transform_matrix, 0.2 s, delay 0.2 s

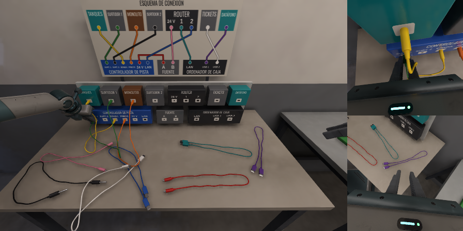R 509 -549 246, 47 33 -82, 57 -82 0, 30. L 807 470 71, 54 0 -84, 1 -100 0, 14. Base. Head 0 36. Camera 137 -1 590, 81 0 -59, 0 -100 0
right matrix: 0.672 0.573 0.468 0.509 0.471 -0.819 0.327 -0.549 0.571 0.001 -0.821 0.246; gripper: 0.030
left matrix: 0.839 0.007 0.544 0.807 0.008 -1.000 0.002 0.470 0.544 0.003 -0.839 0.071; gripper: 0.014
base: 0.000 0.000 0.000
head: -0.002 0.628

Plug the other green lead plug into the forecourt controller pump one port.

right matrix: 0.642 0.624 0.445 0.537 0.513 -0.781 0.356 -0.470 0.570 0.000 -0.822 0.228
left matrix: 0.840 0.008 0.543 0.804 0.008 -1.000 0.002 0.470 0.543 0.003 -0.840 0.076; gripper: 0.036
base: 0.001 0.000 -0.001
